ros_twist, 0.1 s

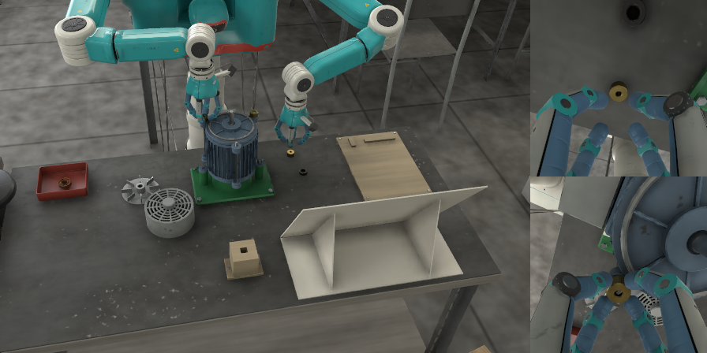R 424 -49 221, 0 0 -100, 93 -36 0, 20, tips 0 -17 124, 16 0 124, 0 17 124, -17 0 123. L 369 210 61, 0 -1 -100, 92 -39 0, 31, tips 0 22 123, 22 0 123, 0 -23 123, -22 0 123. Base. Camera 1606 -150 1118, -71 16 -69, 19 98 4

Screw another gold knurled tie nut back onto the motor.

right_twist: {linear: {x: -0.001, y: 0.002, z: 0.005}, angular: {x: -0.01, y: 0.00, z: 2.11}}
right_gripper: {position: 0.027}
right_thumb: {thumb_x: 0.000, thumb_y: -0.019, thumb_z: -0.001}
right_index: {index_x: 0.018, index_y: 0.000, index_z: 0.000}
right_middle: {middle_x: 0.000, middle_y: 0.020, middle_z: 0.001}
right_ring: {ring_x: -0.019, ring_y: 0.000, ring_z: 0.001}
left_twist: {linear: {x: 0.000, y: 0.000, z: 0.000}, angular: {x: 0.00, y: 0.00, z: 0.00}}
left_gripper: {position: 0.031}
left_thumb: {thumb_x: 0.000, thumb_y: 0.000, thumb_z: 0.000}
left_index: {index_x: 0.000, index_y: 0.000, index_z: 0.000}
left_middle: {middle_x: 0.000, middle_y: 0.000, middle_z: 0.000}
left_ring: {ring_x: 0.000, ring_y: 0.000, ring_z: 0.000}
cmd_vel: {linear: {x: 0.000, y: 0.000}, angular: {z: 0.00}}
